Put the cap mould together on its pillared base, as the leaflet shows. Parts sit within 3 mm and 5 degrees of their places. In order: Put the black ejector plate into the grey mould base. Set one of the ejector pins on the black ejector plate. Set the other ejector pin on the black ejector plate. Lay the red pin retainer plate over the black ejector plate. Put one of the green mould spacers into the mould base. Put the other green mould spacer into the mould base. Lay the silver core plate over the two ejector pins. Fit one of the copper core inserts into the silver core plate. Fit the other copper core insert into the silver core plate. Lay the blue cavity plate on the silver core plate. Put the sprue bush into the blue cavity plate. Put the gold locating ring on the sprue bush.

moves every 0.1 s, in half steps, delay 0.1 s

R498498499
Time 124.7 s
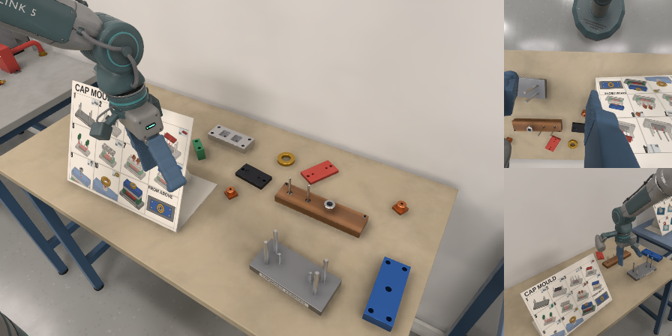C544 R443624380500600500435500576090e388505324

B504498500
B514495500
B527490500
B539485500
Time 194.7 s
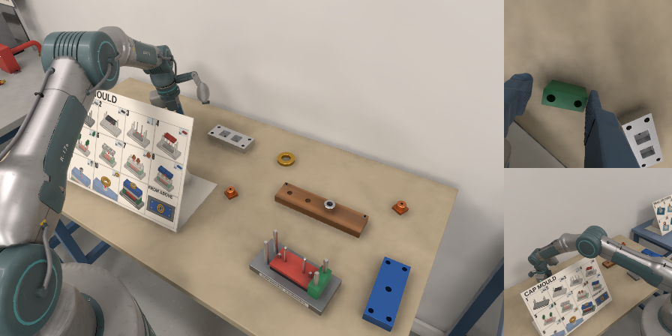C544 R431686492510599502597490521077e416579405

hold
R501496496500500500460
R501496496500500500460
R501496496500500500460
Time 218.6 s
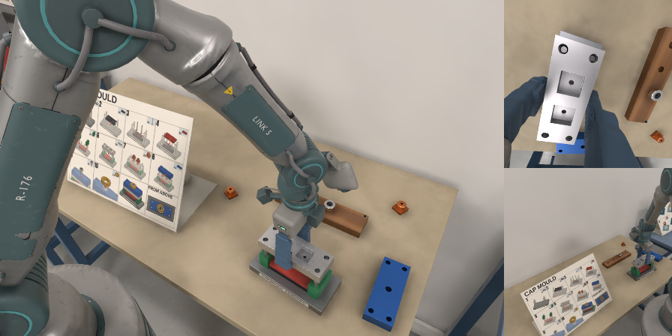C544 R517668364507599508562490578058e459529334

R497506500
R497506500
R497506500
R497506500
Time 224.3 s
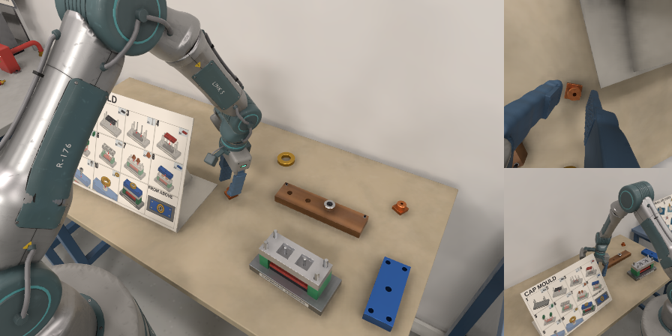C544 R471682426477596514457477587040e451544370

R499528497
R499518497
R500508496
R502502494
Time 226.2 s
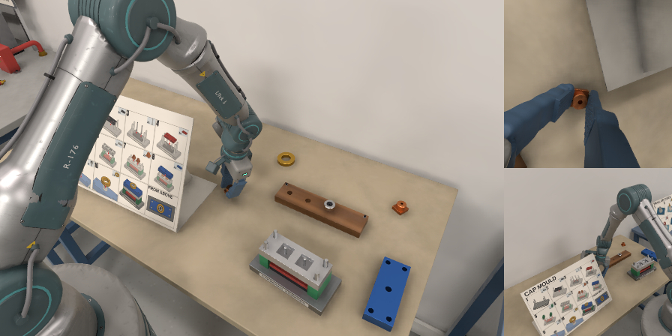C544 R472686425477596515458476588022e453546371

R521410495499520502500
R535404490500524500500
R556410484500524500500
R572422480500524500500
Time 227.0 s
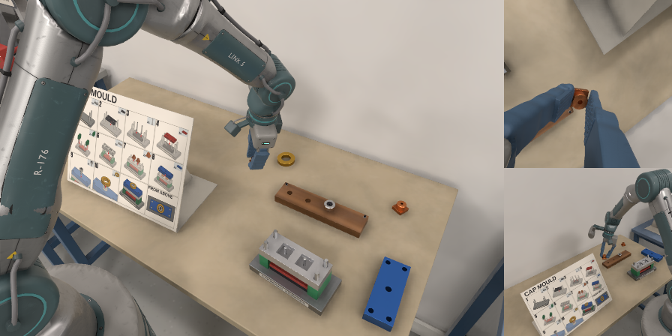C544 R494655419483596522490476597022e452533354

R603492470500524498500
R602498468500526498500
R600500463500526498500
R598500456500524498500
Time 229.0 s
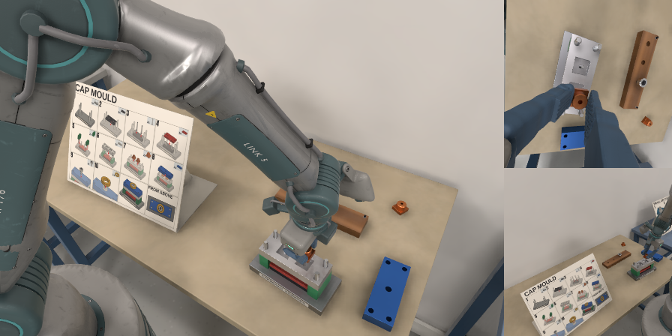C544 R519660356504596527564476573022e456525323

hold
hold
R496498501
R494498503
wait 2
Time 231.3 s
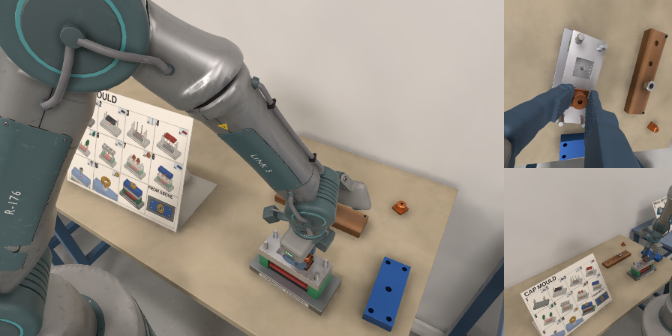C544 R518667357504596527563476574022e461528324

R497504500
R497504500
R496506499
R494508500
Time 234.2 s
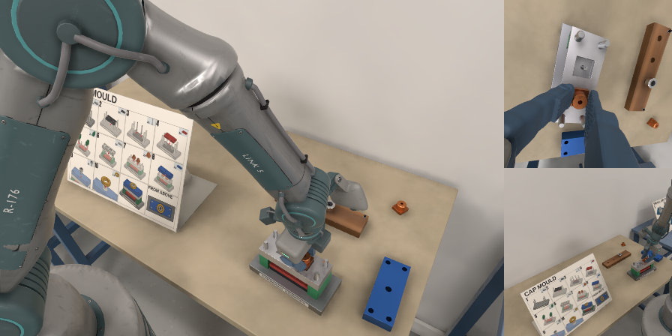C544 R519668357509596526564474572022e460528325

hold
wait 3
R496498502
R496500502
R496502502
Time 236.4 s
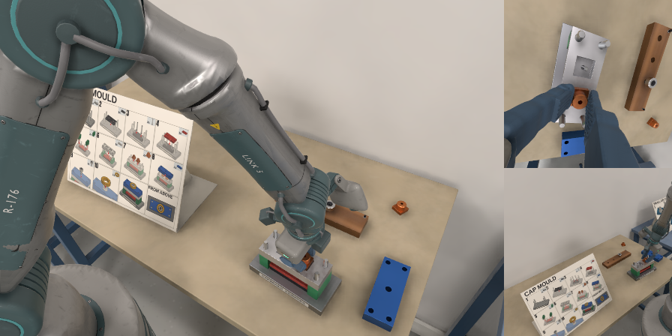C544 R519668357509596526564474572022e460528325

hold
R494502500
R493500502
R493502505
R495502506
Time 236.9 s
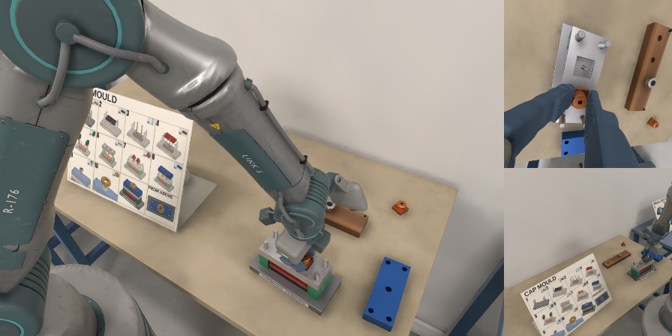C544 R519668357510596526564474572022e460527325

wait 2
R496502504
hold
R497502503
hold
R496500502
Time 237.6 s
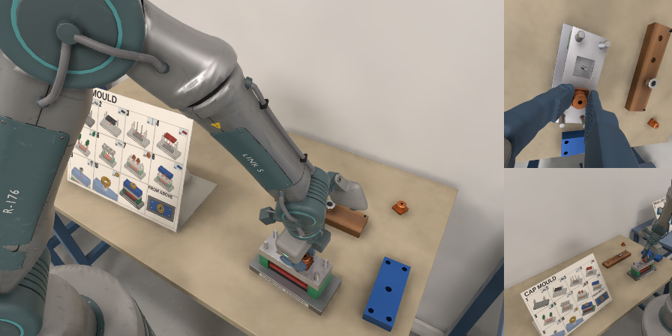C544 R519668357509596525564475573022e460528325

R494502500
hold
R493502499
R490500499
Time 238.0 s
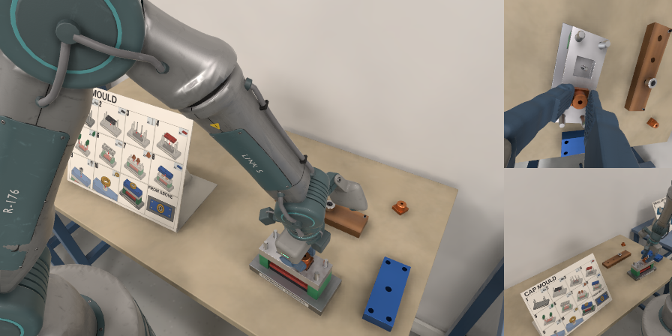C544 R519668357510596526564474572022e460527325

R489502501
hold
R487502502
R486502504
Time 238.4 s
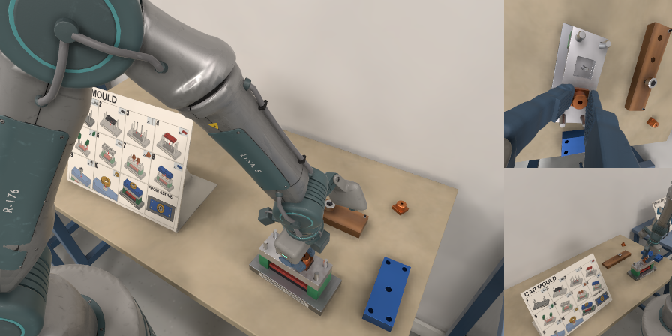C544 R518668357510596526564474572022e460527325

R486502506
R490504505
R494504503
R496504502
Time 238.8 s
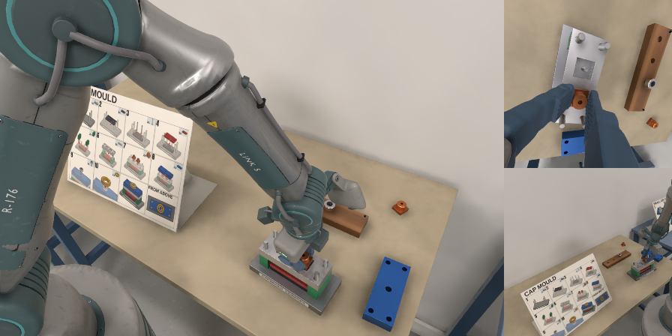C544 R518668357510596525564474573022e459527325

R499504501501498501500
R500502500
R501502499
hold
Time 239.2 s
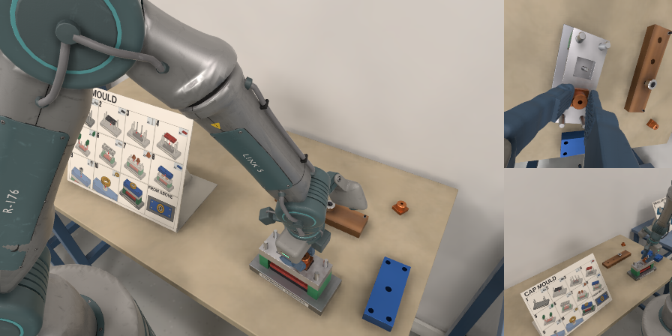C544 R518668357509596526563475573022e460528325

R497502500
hold
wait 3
R497502500499502499500
hold
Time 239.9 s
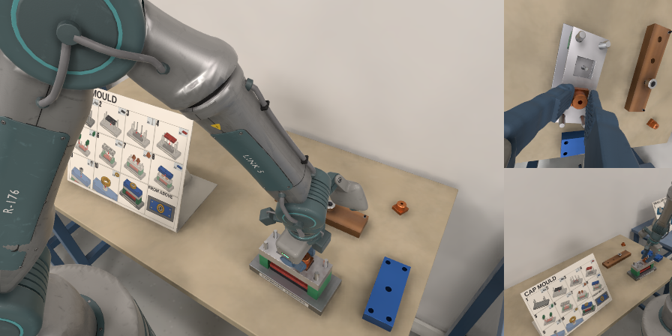C544 R518668357509596526564475573022e460528325

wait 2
R497500500
hold
R497502503
R500502503
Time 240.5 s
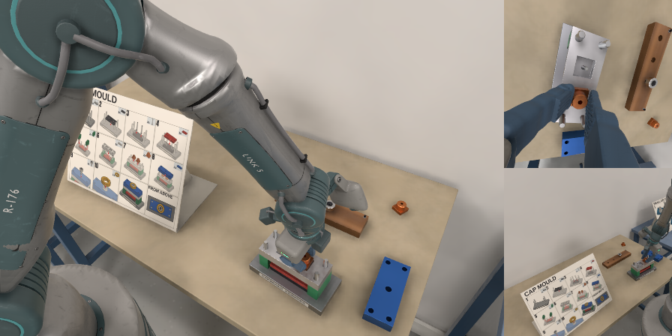C544 R519668357509596525564475572022e460527325

R503502503
R503500503501502499500
R504500504
R507502504
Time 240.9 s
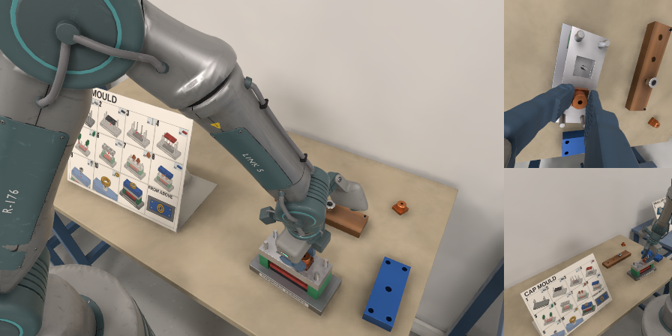C544 R519668357510596525565475572022e460528325

R509502502
R507500501501498499500
R503500500501500499500
R500500500501502499500
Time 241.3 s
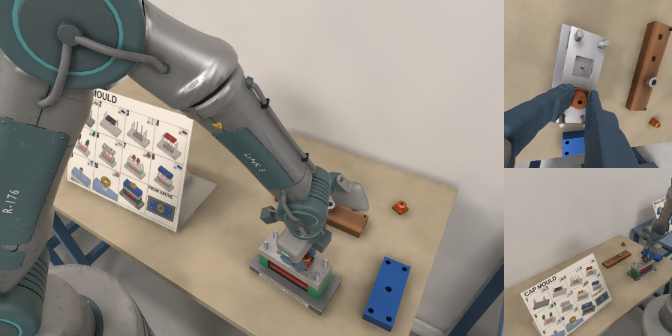C544 R519668357509596525565476572022e461528325

R499500499501504499500
R498500499501504498500
R498500499501504498500
R501500498
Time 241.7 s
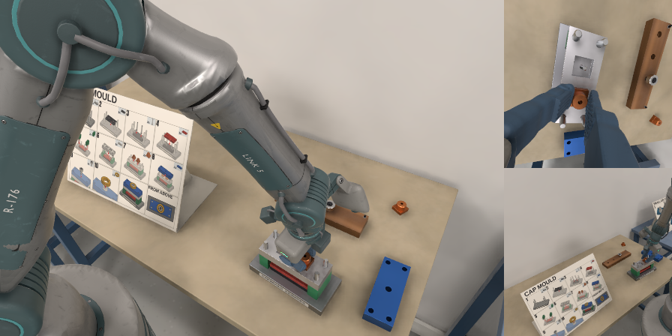C544 R519668357510596525567475570022e460528325

R503498497
R503498497
hold
R498500499498500499500
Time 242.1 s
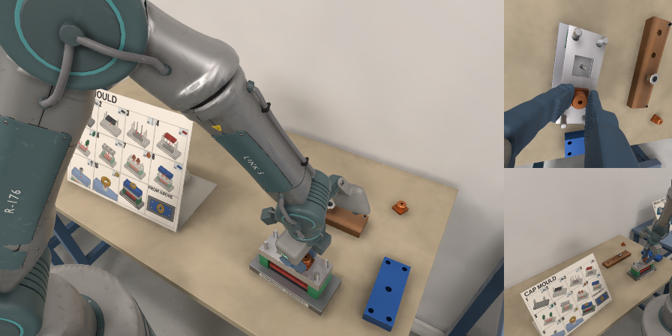C544 R519669356510596526568474569022e461528325

R498500499500502500500
R497500500
R497500500500500503500
R497502500
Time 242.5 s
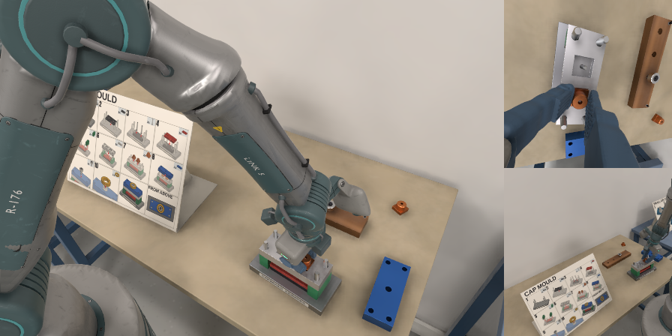C544 R519669356510596526569475568022e461528325

R497502500
R496502499
R496502499500502500500
R497502500502502501500
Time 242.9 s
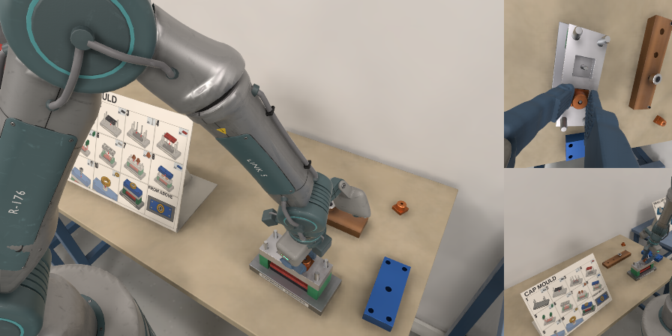C544 R519670356509596526569475568022e462529325

R497504500
R497504500
R497504500499500502500
hold
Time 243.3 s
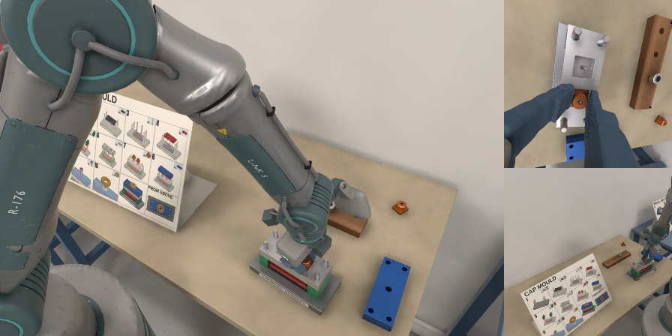C544 R519670356508596526570476568022e462529325

hold
R497502500499500502500
hold
R497498500501500498500
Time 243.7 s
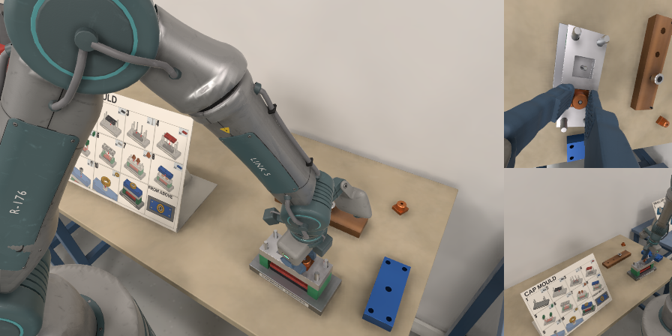C544 R519670356507597524570478568022e463529325

hold
hold
hold
hold
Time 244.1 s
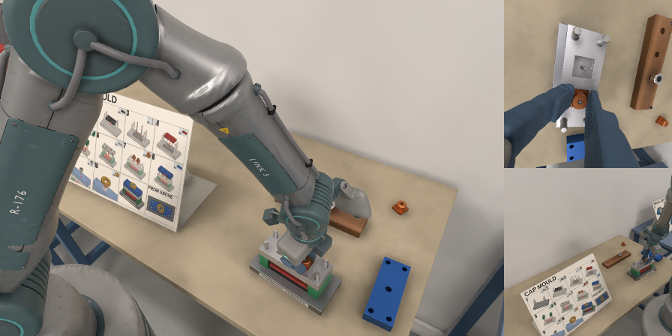C544 R519670356508597525570477568022e462529325

R497498500500500500511
hold
hold
hold
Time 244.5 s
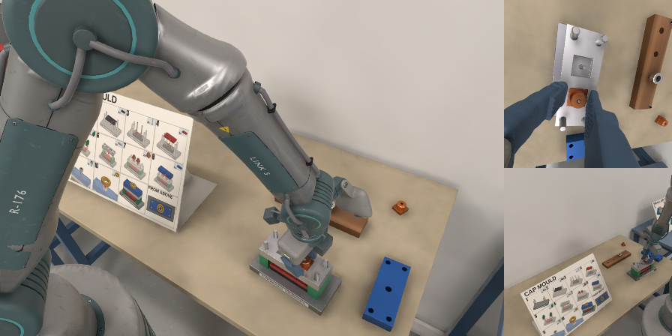C544 R519670356508597525570477568032e462529325

hold
R497500500
R499494502
R499476502
R500452503
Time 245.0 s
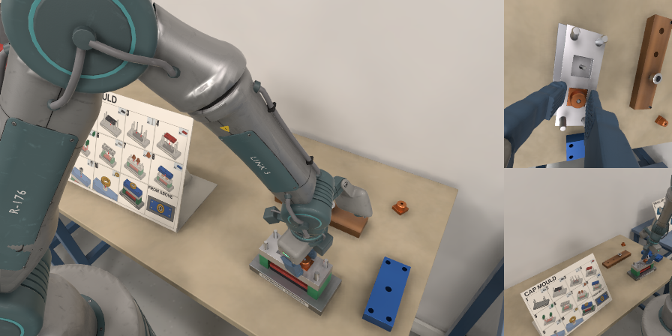C544 R519669357507597525570477568033e462529325

R506430508500502500500
R520432519498504499500
R546468539496506499500
R567504558496508499507
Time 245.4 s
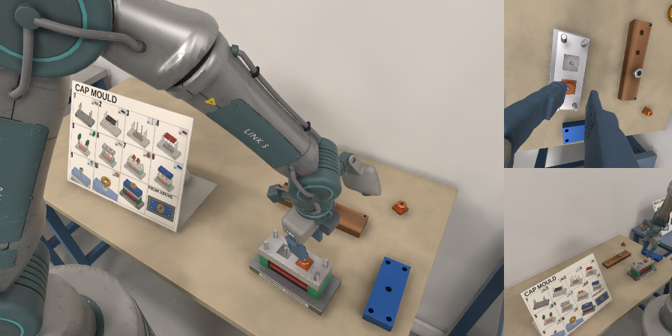C544 R523656359509597524571477567033e455524324

R574526564496510499500
R572528564497510498500
R569528562497510498500
R570528561497510498500
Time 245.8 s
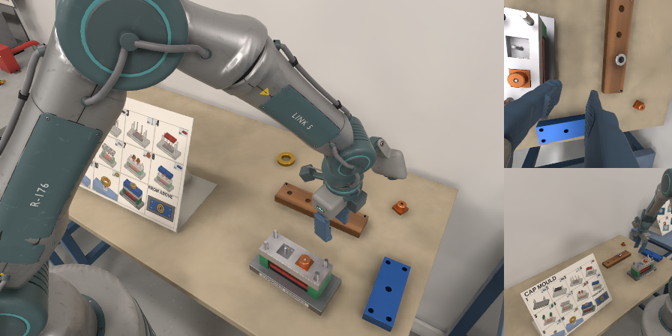C544 R539662373510598519576480562040e466533333

R571528563497510498500
R571528563495510497500
R570528561495510497500
R570530561497510498500
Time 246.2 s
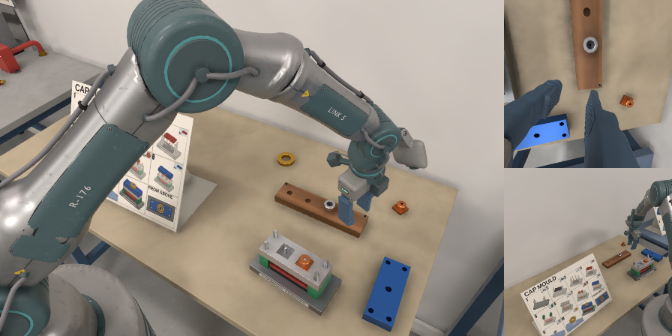C544 R555668387511598514580483557040e476547342

R570530562497510498500
R570530562497508498500
R570528560497508496500
R563526556497508496500
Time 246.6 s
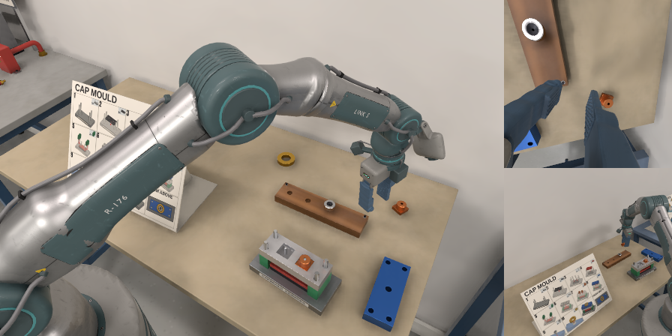C544 R571675400512599510584485552040e486567352

R550518543497506496500
R532512527499504497500
R514504513
R501498503501502498500
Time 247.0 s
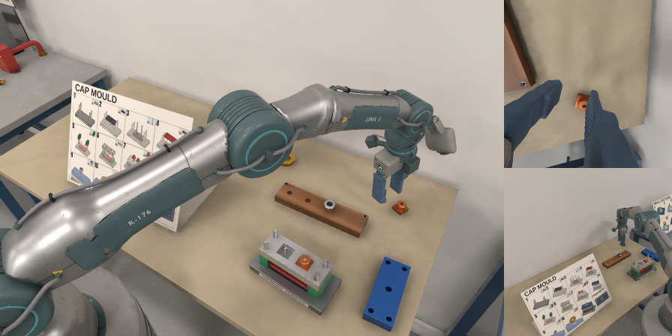C544 R581679408513599507586485549040e492589358

hold
hold
R496498500
hold
B502495500
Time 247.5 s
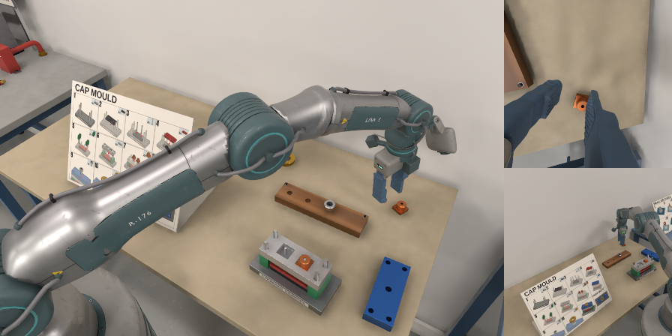C544 R581679408514599508586484548040e492590358

B507485500
B511477500
B511478500
R499498497 B506488500
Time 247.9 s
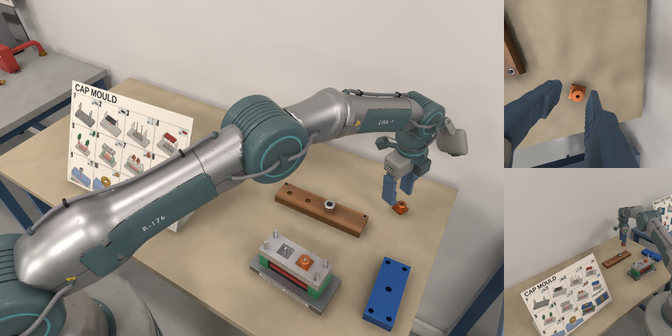C544 R588680405514599507586484548040e497590356

hold
hold
hold
hold
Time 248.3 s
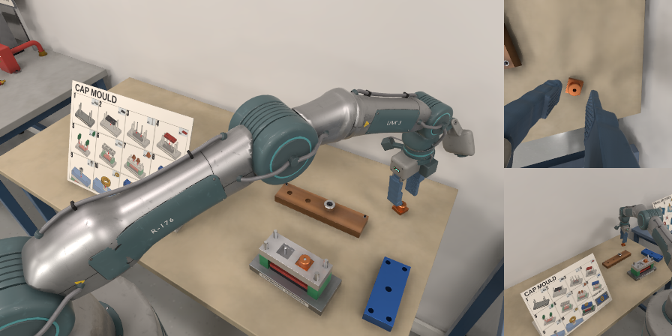C544 R589679405514599508586484548040e500589354

R495508498
R487516499
R487528499500502500500
R495532498
